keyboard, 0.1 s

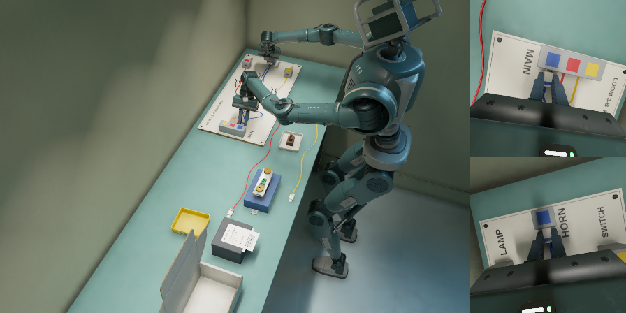R 195 1262 1914, 17 89 43, 94 0 -35, 15. L 39 1261 1415, -13 93 -35, -94 0 35, 15. Base. Camera 2106, 0 72 69, 100 0 0

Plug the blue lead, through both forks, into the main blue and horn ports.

R> x15 L> a2 s4 x15
